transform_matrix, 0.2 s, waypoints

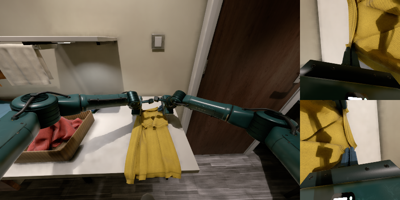R 654 -78 28, 57 34 -75, 78 5 62, 3. L 656 53 23, 61 -10 -78, -78 7 -62, 3. Base. Head -1 31. Camera 119 -2 429, 85 -2 -52, -2 -100 0
right matrix: -0.251 0.780 0.573 0.654 0.940 0.055 0.337 -0.078 0.232 0.623 -0.747 0.028; gripper: 0.003
left matrix: -0.119 -0.780 0.614 0.656 -0.992 0.073 -0.099 0.053 0.033 -0.622 -0.783 0.023; gripper: 0.003
base: 0.000 0.000 0.000
head: -0.020 0.548

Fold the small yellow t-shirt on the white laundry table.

right matrix: -0.251 0.780 0.573 0.654 0.940 0.055 0.337 -0.078 0.231 0.623 -0.747 0.028; gripper: 0.001
left matrix: -0.118 -0.780 0.614 0.657 -0.992 0.072 -0.099 0.053 0.033 -0.621 -0.783 0.022; gripper: 0.022
